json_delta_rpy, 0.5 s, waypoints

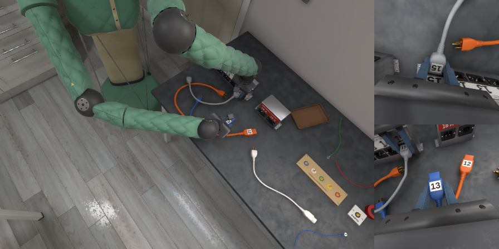R 710 458 63, -30 68 -67, 92 40 0, 33. L 557 581 46, 0 -1 -100, -92 -39 0, 33. Base. Camera 1079 90 1053, -37 16 -91, 26 96 6

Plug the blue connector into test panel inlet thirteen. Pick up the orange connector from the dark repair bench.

{"right": {"position": {"x": 0.1, "y": -0.2, "z": 0.1}, "rotation": {"roll": -0.1, "pitch": -0.1, "yaw": 0.1}, "grip": 0.00}, "left": {"position": {"x": 0.1, "y": -2.9, "z": 2.8}, "rotation": {"roll": 0.5, "pitch": 0.0, "yaw": 0.3}, "grip": 0.44}}
